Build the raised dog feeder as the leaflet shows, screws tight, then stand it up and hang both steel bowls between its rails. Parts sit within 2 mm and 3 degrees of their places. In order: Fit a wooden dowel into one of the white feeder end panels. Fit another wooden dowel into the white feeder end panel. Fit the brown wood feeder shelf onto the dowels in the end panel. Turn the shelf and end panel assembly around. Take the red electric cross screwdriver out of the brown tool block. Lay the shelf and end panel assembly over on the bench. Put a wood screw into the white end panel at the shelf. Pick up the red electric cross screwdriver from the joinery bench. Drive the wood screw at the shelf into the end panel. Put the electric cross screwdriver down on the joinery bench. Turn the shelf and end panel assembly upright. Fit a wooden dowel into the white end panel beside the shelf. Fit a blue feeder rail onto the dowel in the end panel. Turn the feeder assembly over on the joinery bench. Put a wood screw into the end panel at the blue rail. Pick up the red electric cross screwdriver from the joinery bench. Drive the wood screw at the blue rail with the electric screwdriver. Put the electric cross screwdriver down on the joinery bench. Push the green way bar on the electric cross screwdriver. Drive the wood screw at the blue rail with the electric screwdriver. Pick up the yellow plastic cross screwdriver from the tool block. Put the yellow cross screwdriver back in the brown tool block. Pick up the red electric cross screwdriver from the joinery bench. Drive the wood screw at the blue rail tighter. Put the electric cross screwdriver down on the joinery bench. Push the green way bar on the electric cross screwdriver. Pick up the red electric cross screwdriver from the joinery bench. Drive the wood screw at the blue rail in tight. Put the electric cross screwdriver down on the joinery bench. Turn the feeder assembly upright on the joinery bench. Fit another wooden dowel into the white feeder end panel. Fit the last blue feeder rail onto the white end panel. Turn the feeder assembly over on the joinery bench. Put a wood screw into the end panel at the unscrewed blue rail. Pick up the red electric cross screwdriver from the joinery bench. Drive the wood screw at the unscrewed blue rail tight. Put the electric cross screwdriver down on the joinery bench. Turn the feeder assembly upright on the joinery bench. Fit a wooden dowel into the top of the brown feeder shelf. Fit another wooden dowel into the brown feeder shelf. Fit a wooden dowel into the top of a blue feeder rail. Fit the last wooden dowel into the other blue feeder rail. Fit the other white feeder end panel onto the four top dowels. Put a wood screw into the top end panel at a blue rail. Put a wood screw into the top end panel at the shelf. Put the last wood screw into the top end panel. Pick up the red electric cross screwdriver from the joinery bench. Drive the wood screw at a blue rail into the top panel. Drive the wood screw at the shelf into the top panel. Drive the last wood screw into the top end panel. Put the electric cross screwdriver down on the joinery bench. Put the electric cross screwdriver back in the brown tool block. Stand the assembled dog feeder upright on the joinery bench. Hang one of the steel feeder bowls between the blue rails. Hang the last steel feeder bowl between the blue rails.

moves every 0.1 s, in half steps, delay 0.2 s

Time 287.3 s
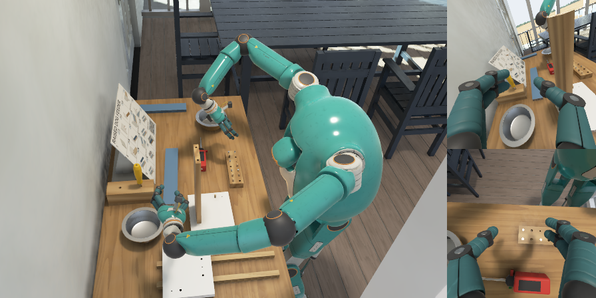C543 R515778585560580505519492402078t500452645i512547647m488547647e527697630 L460746463481517597592539511040t500529645i512473646m488472646e541709402

B528464500
B528463501
B527464501
B526465501
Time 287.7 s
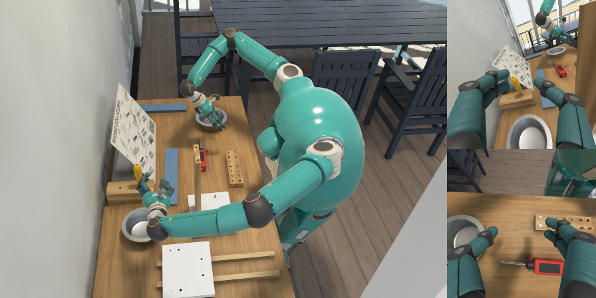C543 R502778599560580505519492402078t500452645i512547647m488547647e514697643 L446746477481517597592539511040t500529645i512473646m488472646e528709416

B525468500
B523470500
B520474501
B517478501
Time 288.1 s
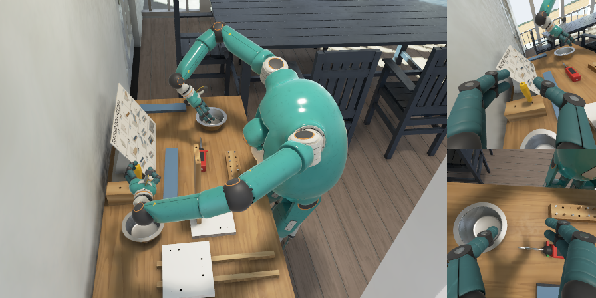C543 R489778612560580505519492402078t500452645i512547647m488547647e501697657 L433746490481517597592539511040t500529645i512473646m488472646e515709429

B514482500
B509488500
B505493500
hold
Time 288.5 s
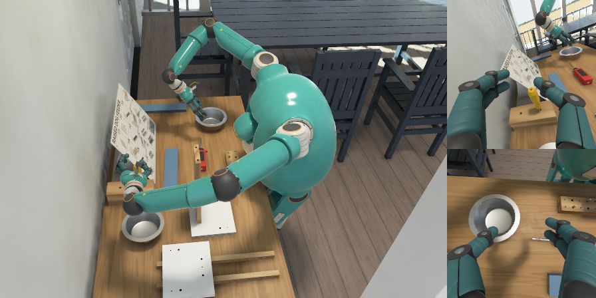C543 R480778621560580505519492402078t500452645i512547647m488547647e491697666 L425747498481517597592539511040t500529645i512473646m488472646e505709439

hold
hold
hold
hold
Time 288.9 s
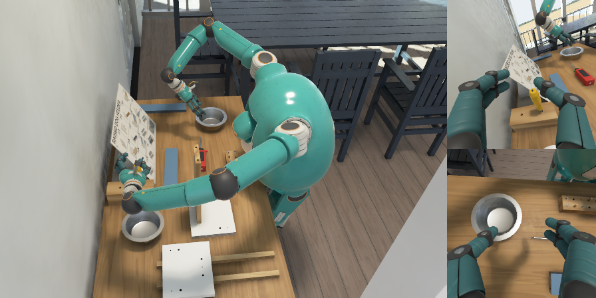C543 R480778621560580505519492402078t500452645i512547647m488547647e490697667 L425746498481517597591539511040t500529645i512473646m488472646e505709440

hold
hold
R485504511499502506500
R466510525500506510500
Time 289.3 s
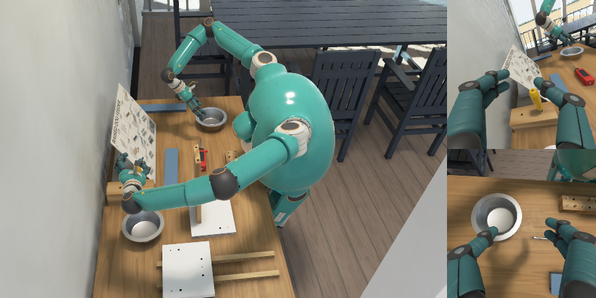C543 R480778621560580505519492402078t500452645i512547647m488547647e490697667 L424746498481517597592539511040t500529645i512473646m488472646e505709440

R442516545497512517500
R422522560497516522500
R411526568496518528500
R406528571497518530500
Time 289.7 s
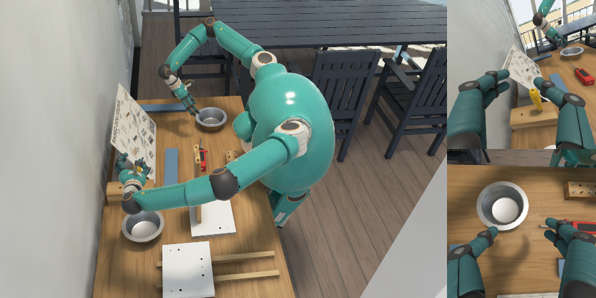C543 R470781628552585500514492401078t500452645i512547647m488547647e492697669 L424747498481517597592539511040t500529645i512473646m488472646e505709440

R403526571498516531500
R402524569500510530500
R402522572502502530500
R400518571504496529500
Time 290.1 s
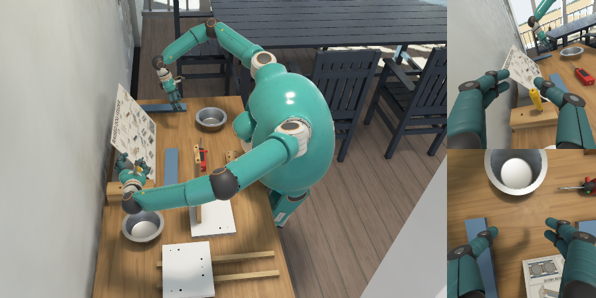C543 R446787645530595492502491400078t500452645i512547647m488547647e493701672 L424746498481517597592539511040t500529645i512473646m488472646e505709440

R400514571506492528500
R404516568507490527500
R417514559508490524500
R433510547507492520500
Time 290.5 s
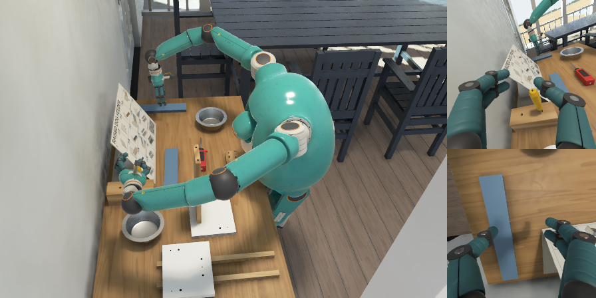C543 R427790658513599496507495400078t500452645i512547647m488547647e490705669 L424746499481517597592539511040t500529645i512473646m488472646e505709440

R454506532505494514500
R472504516502496509500
R486502508
R494502505
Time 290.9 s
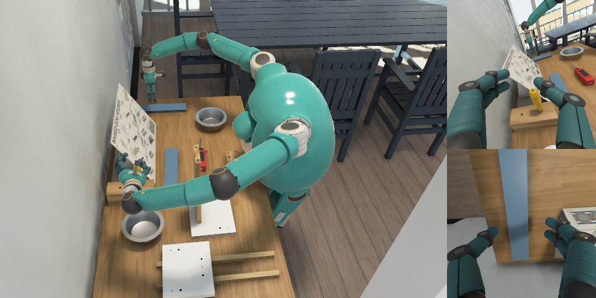C543 R414792667502600500512499401078t500452645i512547647m488547647e485711664 L424746499481517597592539511040t500529645i512473646m488472646e505709440

R497502500501500502500
hold
hold
hold
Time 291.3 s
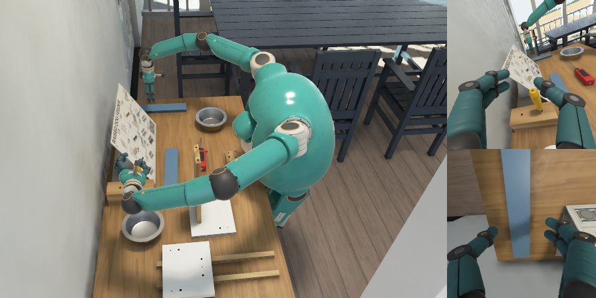C543 R413793668500600500513500401078t500452645i512547647m488547647e484712663 L424746498481517597592539511040t500529645i512473646m488472646e505709440

hold
R501512502
R504526505
R508546507
R508560507
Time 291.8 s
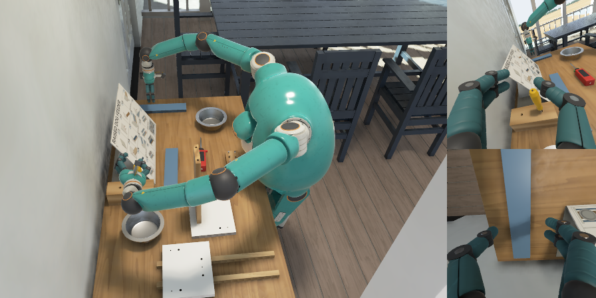C543 R413795668500600500513500401078t500452645i512547647m488547647e484714663 L424747498481517597592539511040t500529645i512473646m488472646e505709440

R506568505
R505566504
R502554503
R500542500
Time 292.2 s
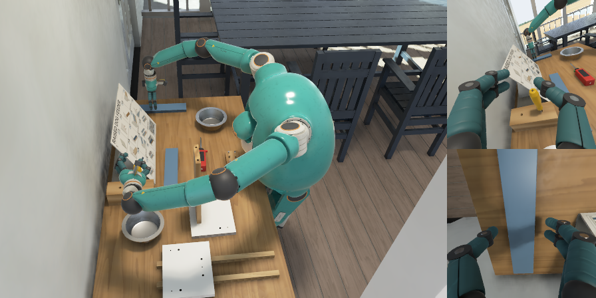C543 R415807670500600500513500401078t500452645i512547647m488547647e484720662 L424747499481517597592539511040t500529645i512473646m488472646e505709440

R500526500
R500516500
hold
R500502500
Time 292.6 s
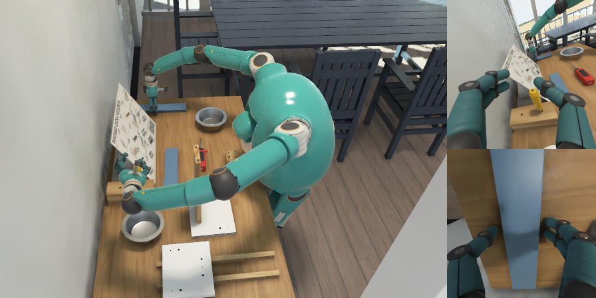C543 R415815670500600500513500401078t500452645i512547647m488547647e483726659 L424746498481517597592539511040t500529645i512473646m488472646e505709440

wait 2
Rt500505500i500497500m500496500
Rt500506500i500496500
Rm500495500
Rt500505500i500496500m500495500
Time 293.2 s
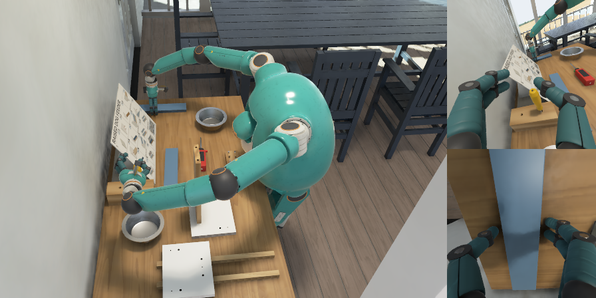C543 R415816670500600500513500401075t500454645i512546647m488545647e483727659 L424746498481517597592539511040t500529645i512473646m488472646e505709440

Rt500505500i500496500m500495500
Ri500495500m500495500
Rt500505500i500495500m500495500
Rt500505500i500495500m500495500
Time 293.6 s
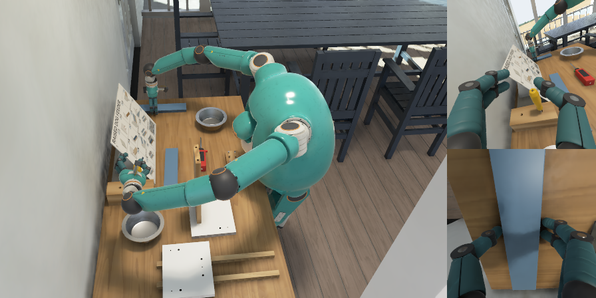C543 R415816670500600500513500401063t500460645i512541647m488540647e483727659 L424746498481517597592539511040t500529645i512473646m488472646e505709440

Rt500500501i500495500m500495500
Rt500499500i500495500m500499500
Rt500508499i500495499m500495499
Rt500525493i500484496m500483496
Rt500539486i500473492m500472492
Rt500541483i500469490m500468490
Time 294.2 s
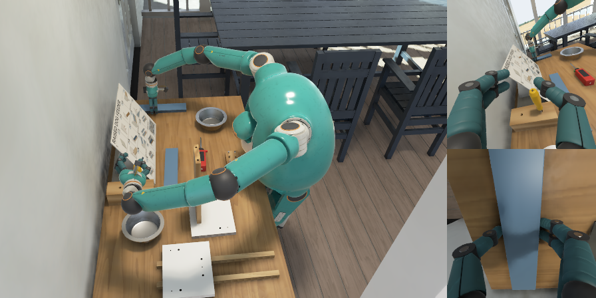C543 R415816670500600500513500401054t500464645i512535647m488535646e483727659 L424747499481517597592539511040t500529645i512473646m488472646e505709440

Rt500541483i500468490m500467490
hold
Ri500467490
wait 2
R500480500 Lt500505500i500494500m500495500
R500456500500502500500e504460512
R506422501500504500500
